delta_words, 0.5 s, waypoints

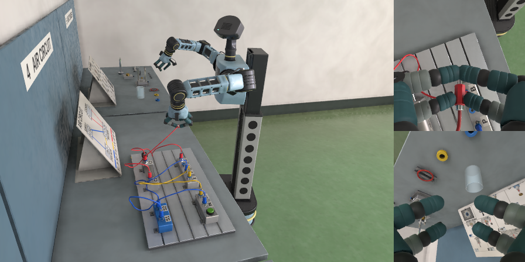R -237 543 2009, -43 87 24, -49 0 -87, 29, tips 19 -23 109, 19 23 109, -19 23 109, -19 -23 109. L -57 568 1178, 2 89 46, 100 1 -6, 0, tips 19 5 107, 19 -5 107, -19 -11 108, -19 12 108. Base. Camera 1586, 2 45 89, 100 -4 0

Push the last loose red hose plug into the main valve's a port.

R right 0 close 1t500500500i500500500m500500500r500500500 L right 14 up 13 near 26 tipnear 12 cw 14 tipleft 2t500493494i500511491m500513489r500487490 B500500500
